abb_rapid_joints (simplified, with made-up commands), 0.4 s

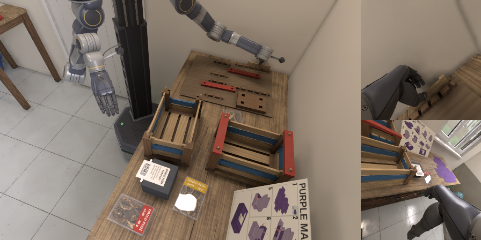R joints 83 28 -76 139 26 -103 18, 357 -234 194, 0 0 -100, 100 0 0, 96, tips 15 -12 123, 21 106 124, 4 106 125, -13 107 122, -28 104 102. L joints 84 51 -68 57 -9 -95 96, 240 729 69, -26 22 -94, 59 -73 -34, 17, tips 15 -31 124, 21 -62 125, 4 -63 125, -12 -63 122, -27 -65 109. Torso joints 576. Base. Camera 986 -271 826, -53 32 -78, 44 90 6
T_ROB_R: MoveAbsJ [82.6,27.7,-76.5,139.4,26.5,-103.4,17.9], v10, fine, tool0;
T_ROB_R: g_MoveTo 96.0;
T_ROB_R: Set_thumb [14.9,-12.0,123.1];
T_ROB_R: Set_index [21.1,105.6,124.2];
T_ROB_R: Set_middle [3.9,106.3,125.3];
T_ROB_R: Set_ring [-12.5,106.7,121.6];
T_ROB_R: Set_little [-28.2,104.4,102.2];
T_ROB_L: MoveAbsJ [83.7,51.5,-68.1,56.6,-9.0,-94.9,96.3], v10, fine, tool0;
T_ROB_L: g_MoveTo 16.7;
T_ROB_L: Set_thumb [15.1,-30.9,124.4];
T_ROB_L: Set_index [21.4,-62.4,124.8];
T_ROB_L: Set_middle [4.3,-62.7,125.0];
T_ROB_L: Set_ring [-12.5,-63.3,121.7];
T_ROB_L: Set_little [-27.4,-65.1,109.1];
Set_torso [575.8];
Set_base [0.0,0.0,0.0];

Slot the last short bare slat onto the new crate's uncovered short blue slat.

T_ROB_L: MoveAbsJ [82.4,49.9,-68.1,53.0,-9.9,-91.8,98.5], v80, fine, tool0;
T_ROB_L: Set_thumb [15.3,-30.9,124.3];
T_ROB_L: Set_ring [-13.1,-62.7,121.7];
T_ROB_L: Set_little [-27.3,-65.1,109.1];
Set_base [0.0,0.2,0.0];
